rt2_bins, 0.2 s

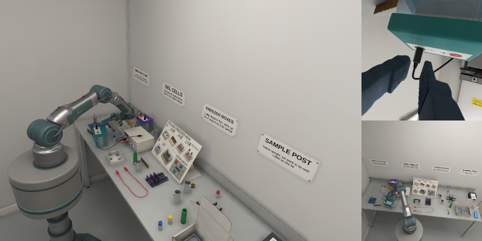R 449 415 1025, -79 45 -43, -50 -86 1, 19. Base. Camera -20 -1203 1920, 55 70 -45, 81 -58 8

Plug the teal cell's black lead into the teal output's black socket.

0 136 123 138 128 128 128 201 128 128 128
